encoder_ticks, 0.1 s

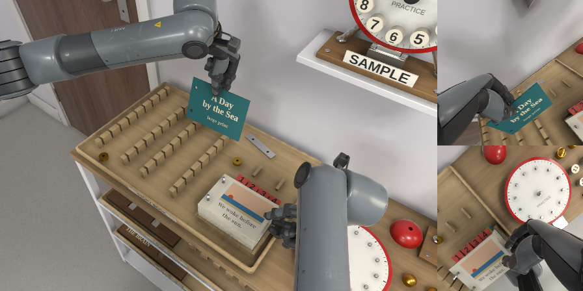R joints 45 54 -43 84 89 -85 102, 593 -205 98, -25 81 -52, 16 -50 -85, 15, tips 17 31 123, 25 63 125, 6 63 125, -13 41 66. L joints 70 25 -47 71 47 -91 55, 699 51 239, -24 -3 -97, -96 -11 24, 0, tips 16 -40 123, 24 -55 125, 6 -54 125, -13 -42 57. Torso joints 638. Base. Camera 252 -340 727, 50 43 -75, 67 -74 2
2554,2659,1553,3003,3059,1082,3212,15,17,31,123,25,63,125,6,63,125,-13,41,66,2842,2334,1508,2853,2586,1011,2668,0,16,-40,123,24,-55,125,6,-54,125,-13,-42,57,638,0,0,2048

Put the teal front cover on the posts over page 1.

2531,2683,1582,3038,3064,1116,3182,18,17,30,123,25,65,125,6,64,125,-13,41,66,2849,2294,1524,2852,2638,930,2693,1,22,-71,107,23,-38,117,6,-37,116,-13,-42,57,638,0,0,2048
